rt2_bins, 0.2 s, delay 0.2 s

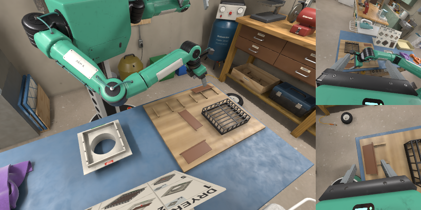R 580 251 940, 18 42 -89, 94 -34 3, 75. L 454 283 1275, 63 -59 -51, -58 -79 21, 110. Camera 878 -409 1430, -48 52 -71, 73 68 1

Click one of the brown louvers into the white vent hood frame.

0 133 135 111 128 128 128 128 128 128 128 128 128 128 0
